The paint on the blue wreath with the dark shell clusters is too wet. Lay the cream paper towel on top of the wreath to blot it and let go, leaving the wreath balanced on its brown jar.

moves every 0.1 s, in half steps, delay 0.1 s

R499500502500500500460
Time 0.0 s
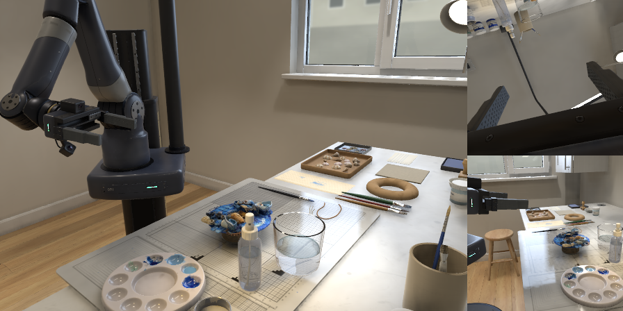C517 R441539419595515474527496596110e400461479

R506500506496498502460
R516502513492492504460
R528504523487486506460
R536504529482482510460
R545506534478480512460
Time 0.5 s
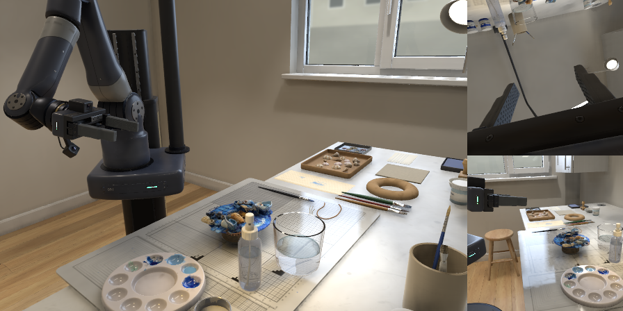C517 R445540422596517479520504598075e401460479

R549508539475478512460
R551508543472476513465
R549508542474476514500
R550508540474476514500
R549510539474476514500
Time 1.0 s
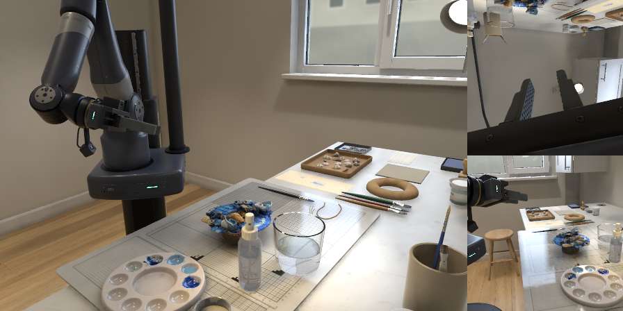C517 R458543433596526495497529596030e407458483

R547510541475476512500
R547510541475476512500
R549510539474476514500
R549510539472476513500
R547510538472476513500
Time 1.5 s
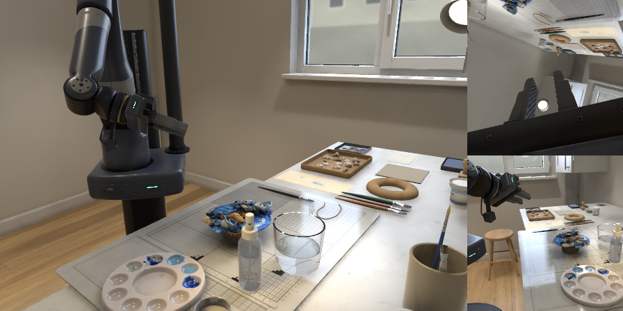C517 R472546443592538508472549583026e413457489

R547510538474476514500
R547510538474476514500
R547512538475476512500
R547512538475476512500
R547512538474476514500
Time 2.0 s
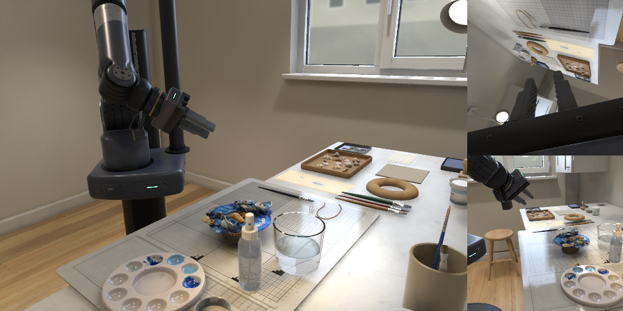C517 R485549453583552517449562560026e417455495

R545510537472478513500
R545510537473476511500
R545512537475476512500
R545512534474478514500
R545512534474478514500
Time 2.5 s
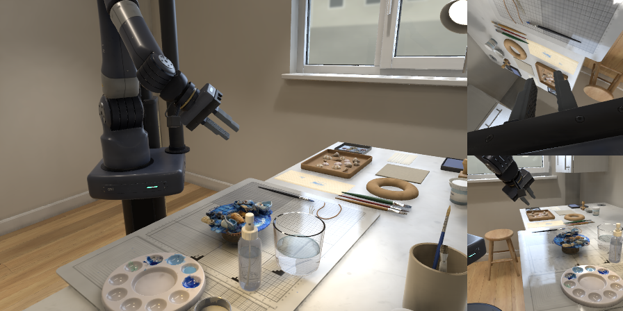C517 R498553463571567520430565530026e420455500

R545512534475476512500
R545512534475476512500
R546510535473476511500
R546512535473476511500
R545512534475476512500
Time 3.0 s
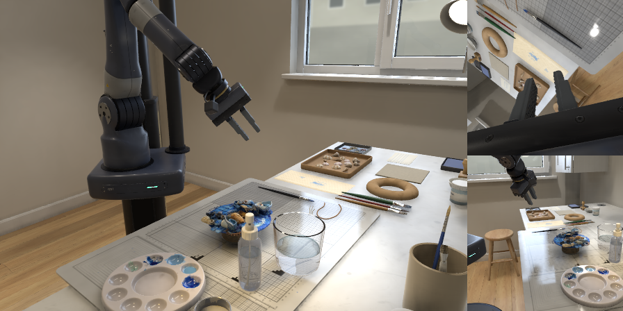C517 R511556473558580516419559498026e424455502

R545512534475476512500
R545512534475478512500
R545512534474476514500
R546512532472476513500
R546512532473476511500
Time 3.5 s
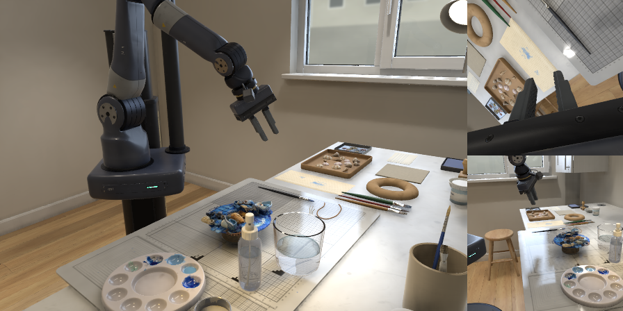C517 R524560482544590507417544466026e434457503

R545512534475476512500
R545512534475476512500
R544512531475478512500
R544512531475476512500
R544512531475476512500
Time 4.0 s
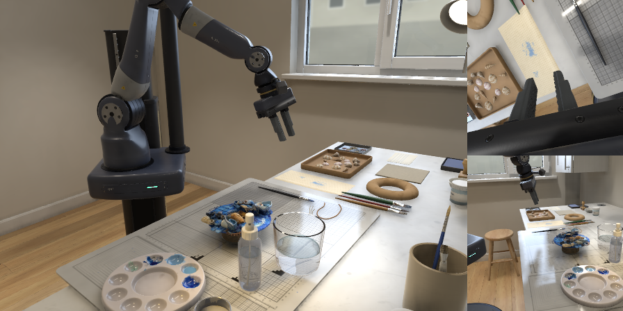C517 R536564490533594493423522440026e446461506

R542512530475478512500
R536510526479482510500
R526508519484486506500
R517504514489490505500
R509502508493494503500
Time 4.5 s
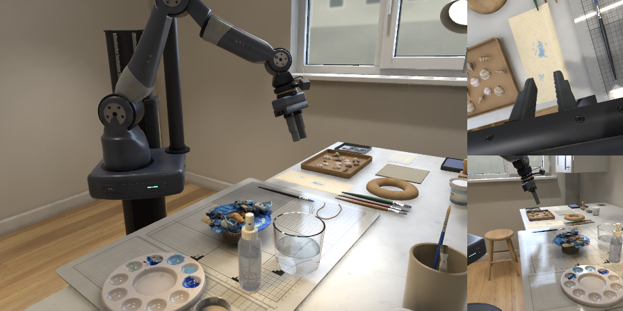C517 R546567497526594480434502425026e458467511

R503500502
hold
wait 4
R496498499
hold
R498498499
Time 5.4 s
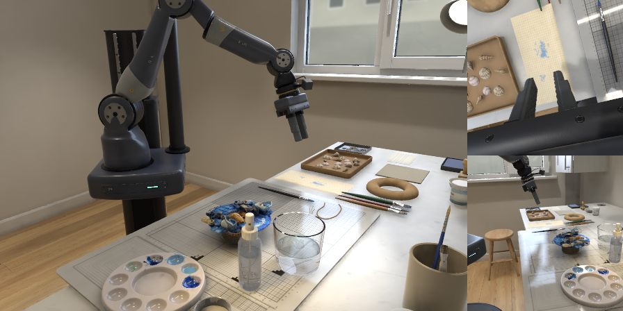C517 R547567498526594478435500424026e460467511

hold
R498498499
R498504499
R505522496
R513548492
R522572488
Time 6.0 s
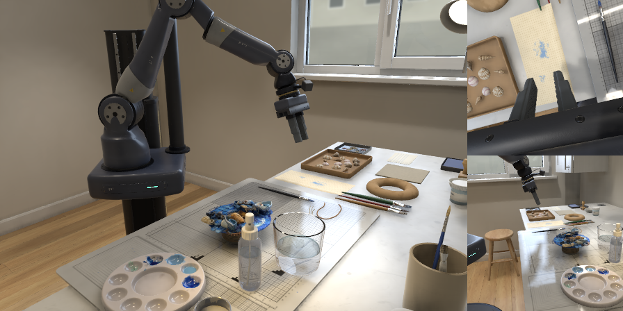C517 R547569497526594478435500424026e461468511

R526586486500502500500
R525586483
R523580484
R516564487
R511544490
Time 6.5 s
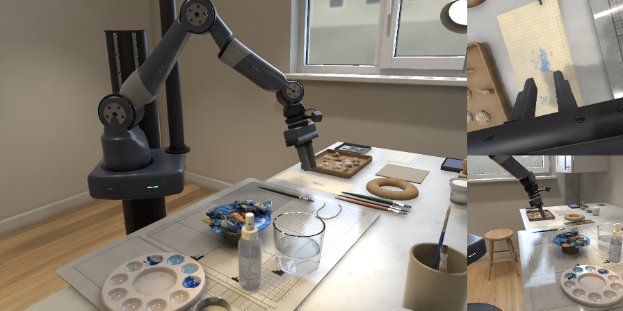C517 R555593493525594478434500425026e477482509

R507526493
R503516495
hold
R498504499
hold
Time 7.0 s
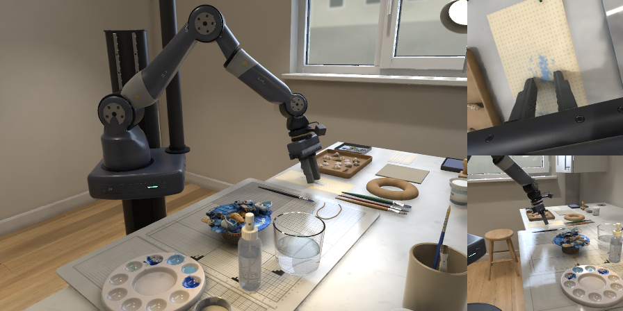C517 R556598492526594478434500425026e480485508

hold
R498504499500500500490
R498504499500500500490
R497504501500500500490
R497504501500500500492
R497504501500500500493
hold
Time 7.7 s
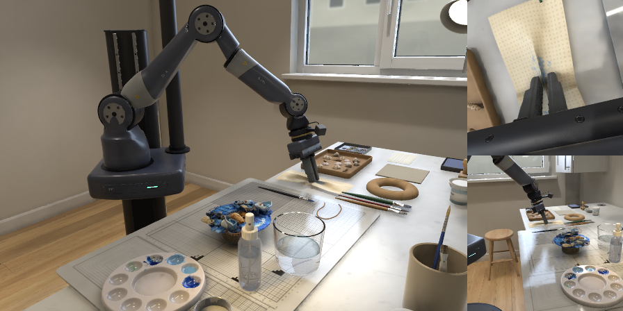C517 R556598492526594478434500425007e480485508

R497504501500500500495
hold
hold
hold
hold
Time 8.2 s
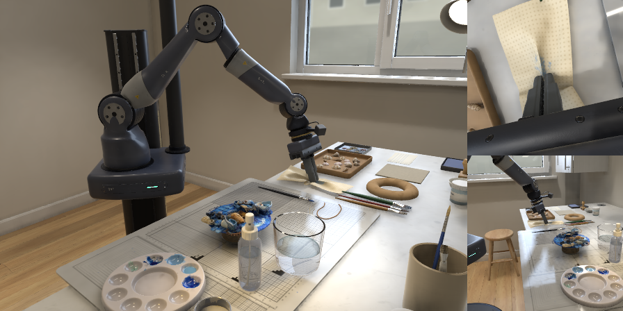C517 R556598492526594477434500425002e480485508

hold
hold
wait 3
R497490498
R493474496
R493450493
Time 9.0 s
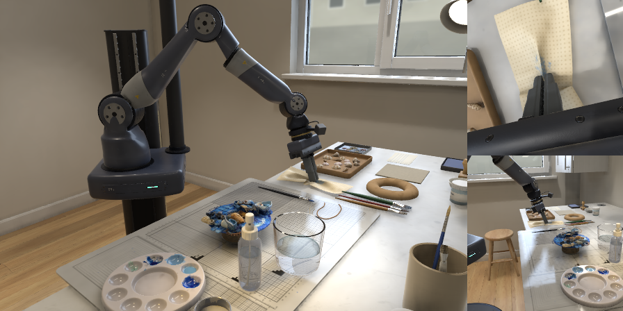C517 R556597491526594477434500425002e479484508

R490430489
R484412480
R478406469
R466412454
R454430439
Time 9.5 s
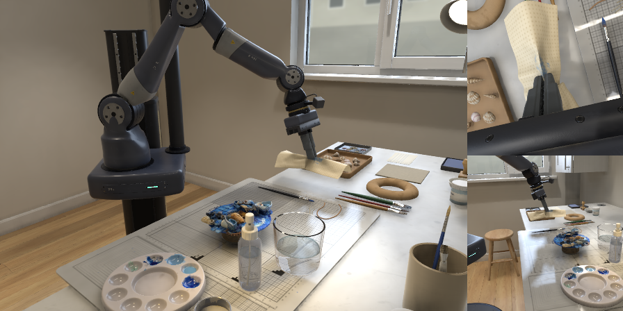C517 R552576486526594478434500425002e469474507

R446448426
R441466418
R439482414
R436490412
R434494411
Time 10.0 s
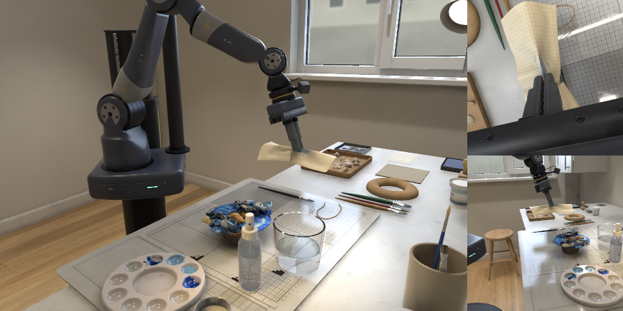C517 R535566463526594478434501425002e453465498

R437494411
R436496412
R438496416499500502500
R450496431
R462496449
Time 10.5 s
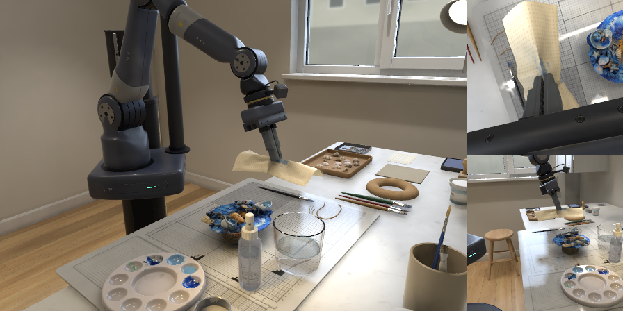C517 R521565442526594479435501424002e446463492

R479496474
R493498493
hold
hold
hold
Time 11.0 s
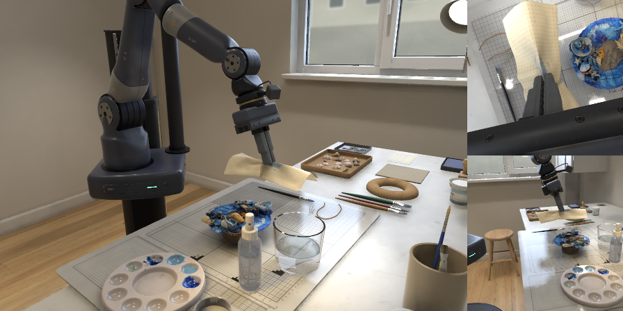C517 R517565437525594478434500424002e444463490

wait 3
R497498498
R484500485
R469502468
R454504450
R442508438502502501500
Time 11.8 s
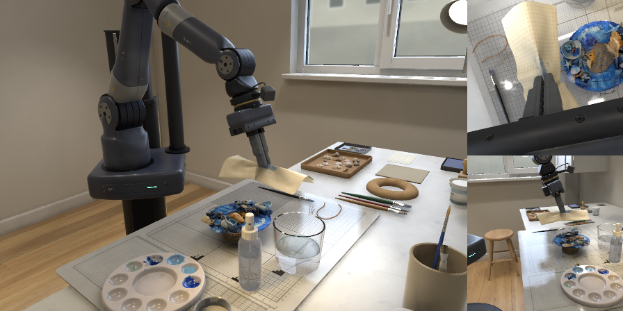C517 R512565431526594478435500424002e442463487

R437512435501502503500
R441518437
R449530447
R461544460
R478546479
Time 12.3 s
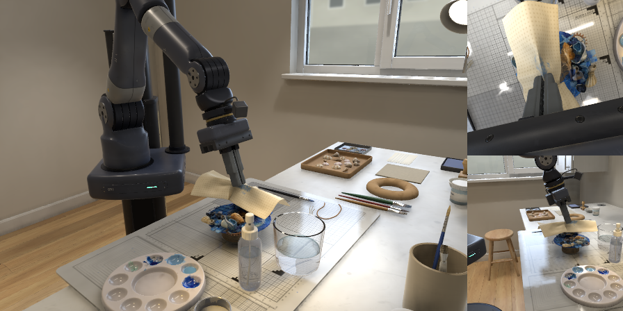C517 R499571416524595479434500425002e440464481

R489540491
R495528497
R497518501
R499508502
hold
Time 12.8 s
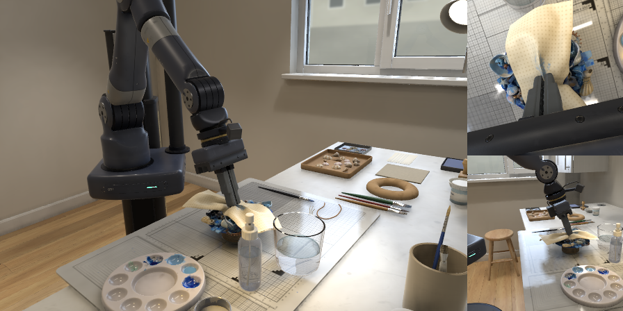C517 R497580414524595479434500425002e442467475

hold
hold
R497498501
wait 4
R499496502500500500540
R499494502500500500540
R497488501500500500540
R497482501500500500540
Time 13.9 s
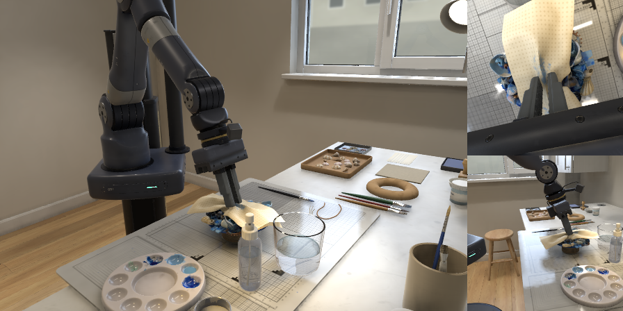C517 R497579414524595479434500425016e442467475

R496468502500500500540
R495454504500500500540
R490438508500500500540
R484426513500500500540
R475420520500500500540
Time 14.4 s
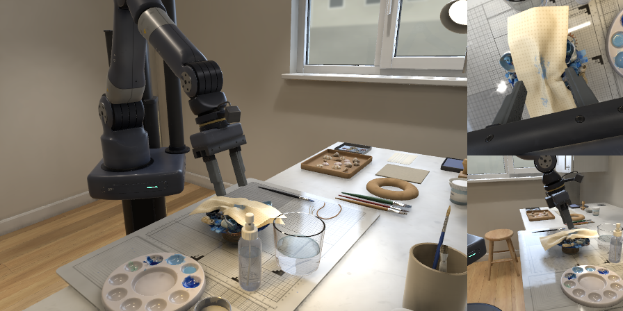C517 R496570415524595479434500425061e438464480

R471420522500500500540
R473424523
R474432521
R479448517
R485462512
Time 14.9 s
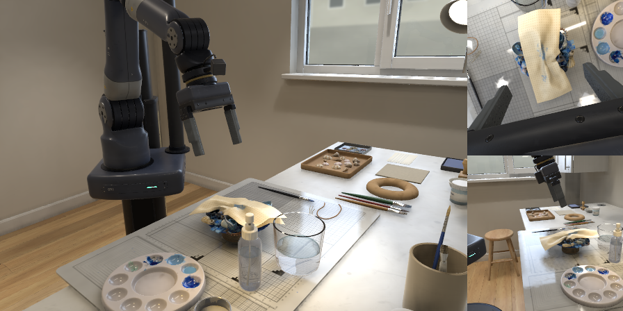C517 R489549421524595478434500425106e427457493

R493480507
hold
hold
hold
hold
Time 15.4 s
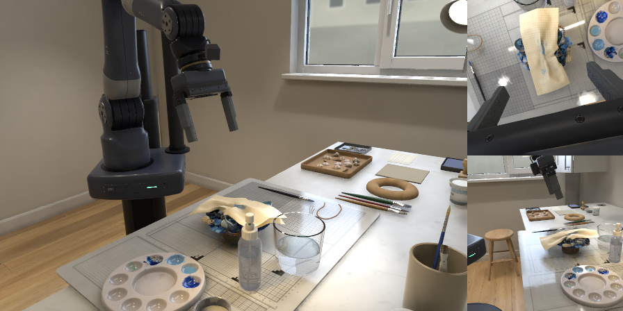C517 R488544422524595479434500425110e425456496

hold
hold
hold
hold
hold
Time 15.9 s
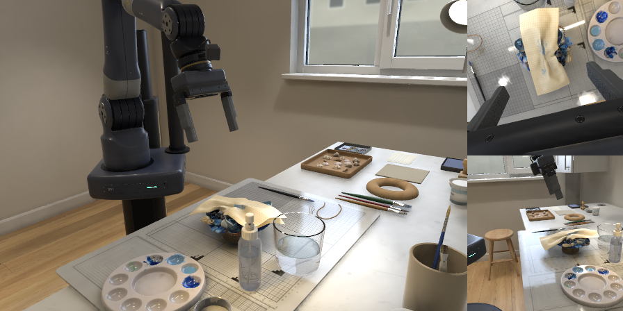C517 R488544422524595479434500425110e425456496

done
